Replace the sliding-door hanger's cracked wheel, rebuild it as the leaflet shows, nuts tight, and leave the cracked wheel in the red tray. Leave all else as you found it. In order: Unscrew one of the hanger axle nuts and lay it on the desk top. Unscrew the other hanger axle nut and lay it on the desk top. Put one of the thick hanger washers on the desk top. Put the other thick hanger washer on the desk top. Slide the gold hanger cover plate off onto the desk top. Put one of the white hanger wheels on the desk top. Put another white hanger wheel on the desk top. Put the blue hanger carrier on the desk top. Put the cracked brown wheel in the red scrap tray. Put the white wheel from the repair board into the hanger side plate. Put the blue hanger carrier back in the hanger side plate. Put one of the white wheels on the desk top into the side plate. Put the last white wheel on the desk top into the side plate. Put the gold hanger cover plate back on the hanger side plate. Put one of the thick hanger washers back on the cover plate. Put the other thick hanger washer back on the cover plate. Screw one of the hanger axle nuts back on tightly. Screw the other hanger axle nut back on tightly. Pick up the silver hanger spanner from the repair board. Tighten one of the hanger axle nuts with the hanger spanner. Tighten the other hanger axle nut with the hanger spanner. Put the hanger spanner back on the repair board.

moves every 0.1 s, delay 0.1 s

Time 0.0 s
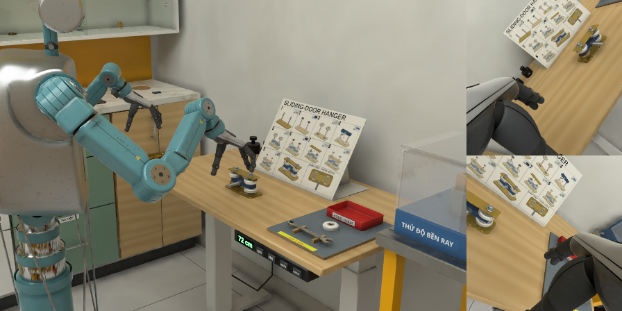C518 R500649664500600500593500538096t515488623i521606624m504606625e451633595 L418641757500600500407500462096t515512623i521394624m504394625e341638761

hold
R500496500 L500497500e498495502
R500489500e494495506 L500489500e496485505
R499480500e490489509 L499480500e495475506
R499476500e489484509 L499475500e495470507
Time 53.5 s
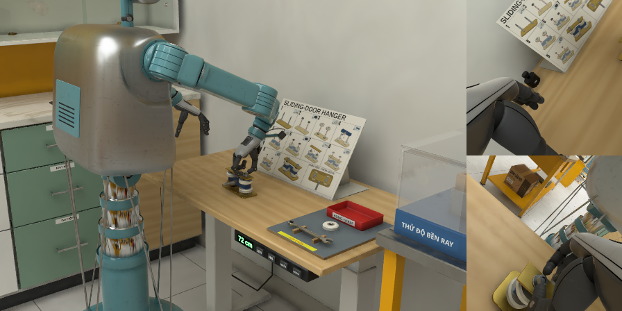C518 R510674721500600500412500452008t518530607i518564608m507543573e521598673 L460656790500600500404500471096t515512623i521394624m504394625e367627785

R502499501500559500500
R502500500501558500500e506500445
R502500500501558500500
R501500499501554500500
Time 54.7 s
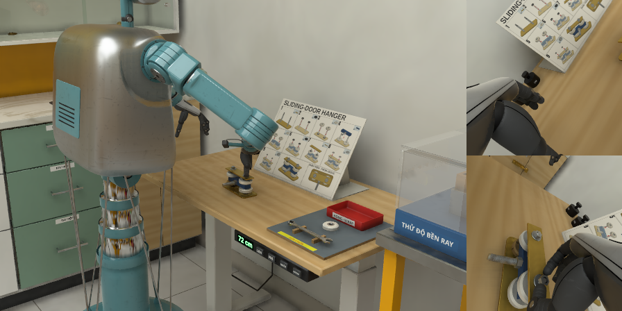C518 R512674720499600499510501599008t518530607i518564608m507543574e515609626 L460656790500600500404500471096t515512623i521394624m504394625e367627785

R501500499500556499500
R500500498500559499500
R499500498499560499500
R499501498499559499500e462532547
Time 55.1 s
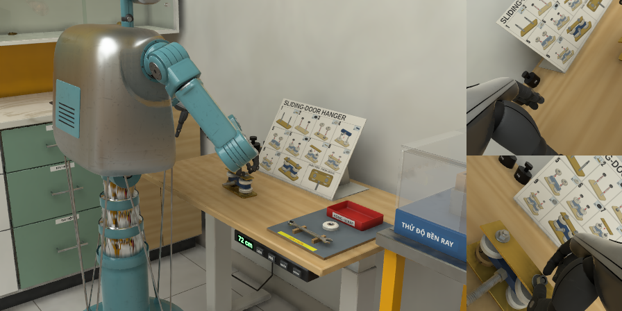C518 R512674720499600500578501562008t518530607i518564608m507543574e501625631 L460656790500600500404500471096t515512623i521394624m504394625e367627786

R498501499499559499500
R497500500498548499500
R497500500498526500500
hold
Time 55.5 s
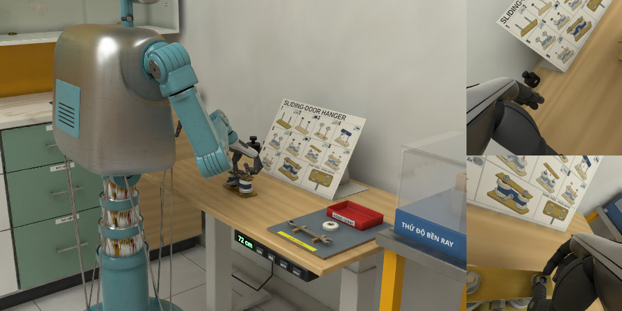C518 R512674719500600501599500486009t517530607i518564608m507543574e485636650 L460656790500600500404500471096t515512623i521394624m504394625e367627785

R499501500
hold
Rt500505500i500495500
hold
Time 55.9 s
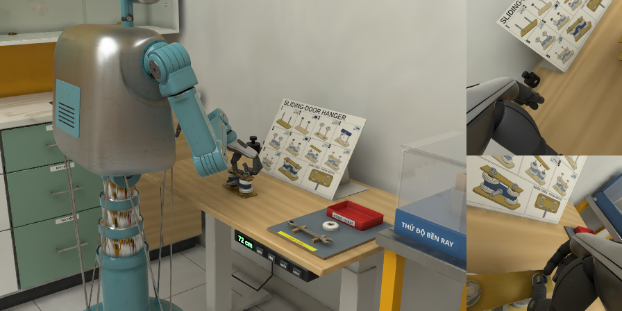C518 R512674719500600500598500479008t517530607i518564608m507543574e484637652 L460656790500600500404500471096t515512623i521394624m504394625e367627785

Ri501495500
Rt500498500i501495500
Rt500498499i500499500
Rt500501498i500498498m500500499
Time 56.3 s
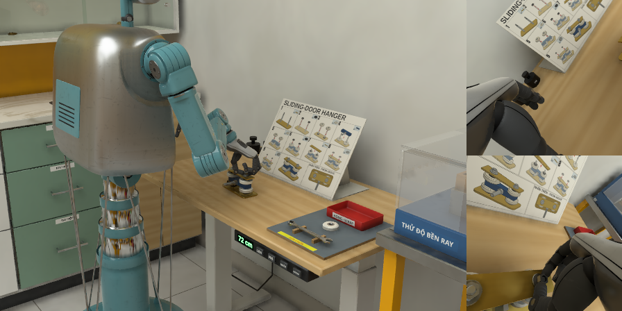C518 R512674719500600499598500479003t517533607i519558608m507543574e484637652 L460656790500600500404500471096t515512623i521394624m504394625e367627785

R500500500500489500500m500500497
R500500501500467500500t500503499i500497499e521490469
R500500501500449500500m500500497
R500500501500442501500m500500497
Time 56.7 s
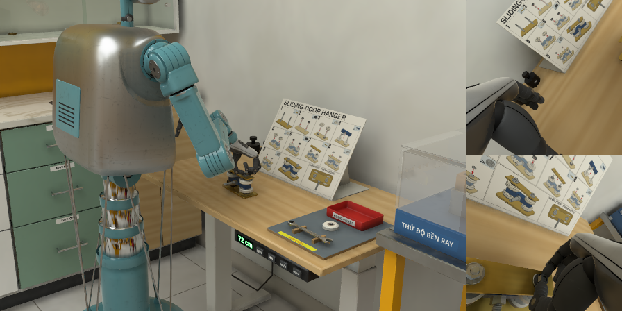C518 R512674719500600499599500511003t517533606i518558608m507543571e488635646 L460656790500600500404500471096t515512623i521394624m504394625e367627785

R500500502500441501500m500500497e539466456
R499500502500441501500m500500497
R499500501501442502500
R498500501501444502500
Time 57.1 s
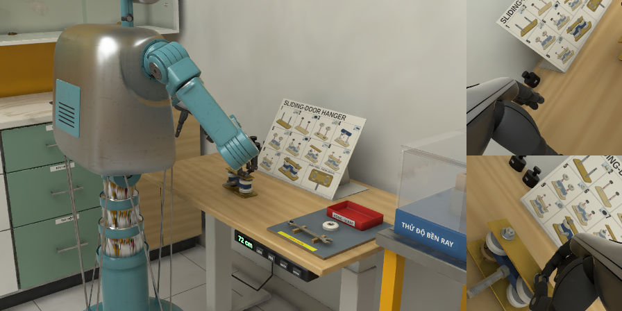C518 R512674720501600498557501582002t517534606i518558608m507544568e504622629 L460656790500600500404500471096t515512623i521394624m504394625e366627785

R498500501500447502500
R499500502500453502500
R500500501501458501500e525471516
R500500501501459501500
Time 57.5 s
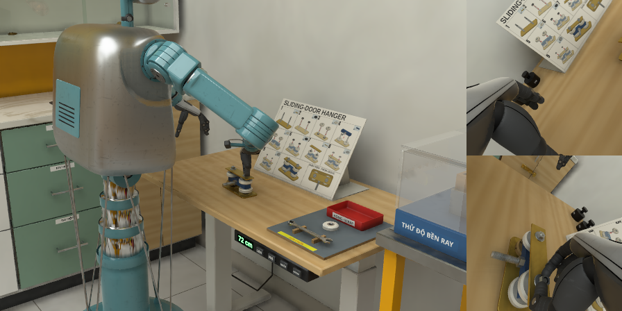C518 R511674720500600498487502599002t517534606i518558608m507544567e517607628 L460656790500600500404500471096t515512623i521394624m504394625e367627785

R500499501500458501500
R499499501500457501500
R498500501500453501500
R497500501500446501500
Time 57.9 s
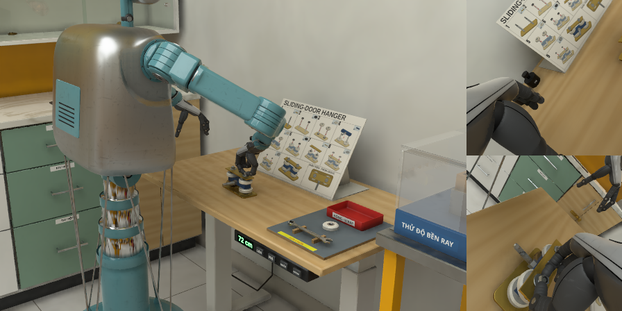C518 R511674721501600499432501573002t518534606i518558608m507544567e523601638 L460656790500600500404500471096t515512623i521394624m504394625e367627785

R497500501500442501500
R497499501499441501500
R497499500499441500500e495495556
R497500499499440500500
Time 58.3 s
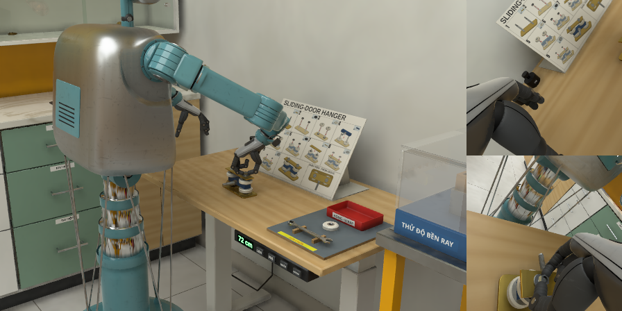C518 R511674721500600500400500498002t518534606i518558608m507544567e523603658 L460656790500600500404500471096t515512623i521394624m504394625e367627785

R497500499499440500500e491490548
R497499499499441500500
R498499499499456499500
R498500499499479499500
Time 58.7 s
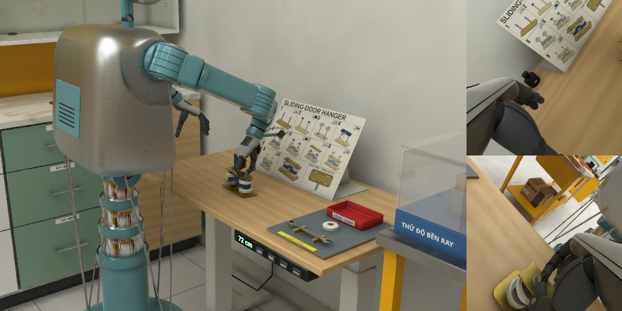C518 R510674720499600500435500424002t518533606i518558608m507544567e519599677 L460656790500600500404500471096t515512623i521394624m504394625e367627786

hold
R499500500499499500500
hold
hold
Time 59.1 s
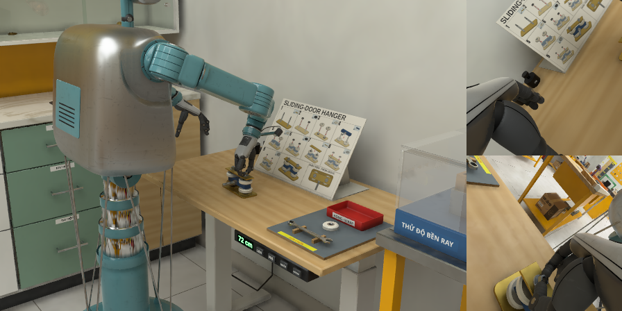C518 R510674720500600499443499418002t518533606i518558608m507544567e518598680 L460656790500600500404500471096t515512623i521394624m504394625e367627786

Ri501497498m500501499
Rt500501499i500498499
Rt500499500i500501500m500499500
Rm500499501
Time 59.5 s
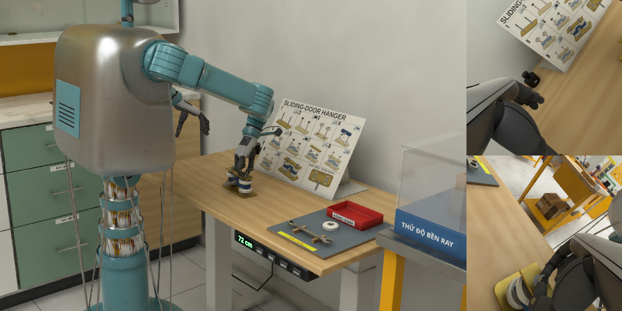C518 R510674720500600499443499418003t518533606i518558608m507544567e518599680 L460656790500600500404500471096t515512623i521394624m504394625e367627786

Rt500498500i500502500
Rt500497500i500503500
Rt500496501
Rt499497500i499502500
R500500500t499500500i499503500m500500503
R500500500500515499500m500500505
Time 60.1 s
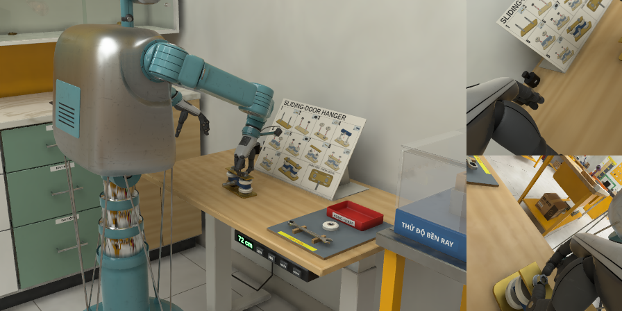C518 R510674720500600499443499418009t518529607i518561608m507543567e518599680 L460656790500600500404500471096t515512623i521394624m504394625e367627785

R500500501500538499500t500502500i500501500m500500505e507503481
R501500501500553500500m499500504
R502500501500558500500
R502500501500559500500e510504451
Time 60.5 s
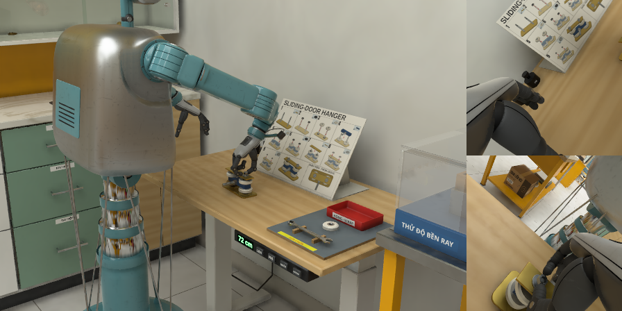C518 R510674721501600499412500452008t518530607i518564608m507543573e520600673 L460656790500600500404500471096t515512623i521394624m504394625e367627786

R502500501501559500500
R502500500501559500500
R502500499501559500500e501499445
R502500499501555500500
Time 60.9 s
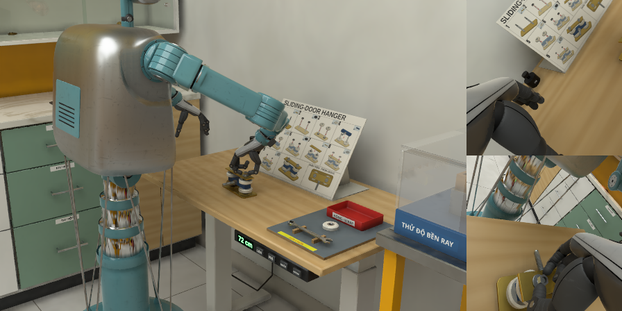C518 R511674721501600499407501536008t518530607i518563608m506543574e524602651 L460656790500600500404500471096t515512623i521394624m504394625e367627785

R501500499501549500500
R500500499501545500500
R499500500501543500500e486513471
R498500500501542500500e474531473
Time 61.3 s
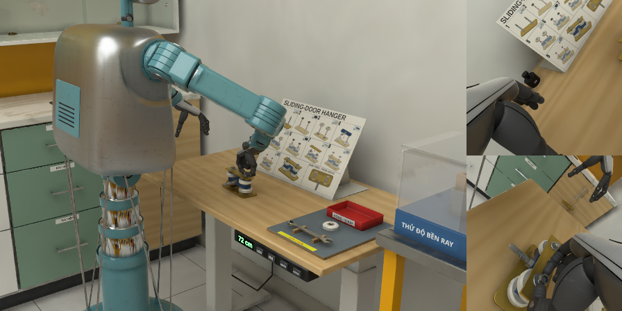C518 R512674721501600498456502590008t518530607i518563608m506543574e523600635 L460656790500600500404500471096t515512623i521394624m504394625e366627785

R500500499500545500500e465540477
R502500498500549499500
R502500498500553498500
R501500499500556498500
